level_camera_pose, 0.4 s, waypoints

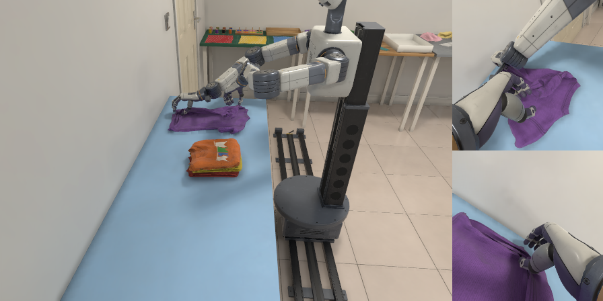R -251 786 1583, -52 85 -8, -85 -52 1, 31, tips 15 24 124, 21 70 125, 4 70 125, -13 69 122, -28 71 109. L 53 703 1523, 11 99 8, 85 -5 -53, 29, tips 15 -26 124, 21 -69 125, 4 -71 125, -12 -68 122, -28 -71 110. Base. Camera 816, 0 55 84, 100 -1 0
R437697646448585492415448501031t500500500i500500500m500500500r500500500l500500500 L513676631511599508585495447029t500500500i500500500m500500500r500500500l500500500 B500500500

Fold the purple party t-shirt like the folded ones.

R437697646460592496409461515029t500499500i500499500m500501500r500499500l500499501 L518681641507599510590498457020t500496500i500505500m500506500r500505500l500506500
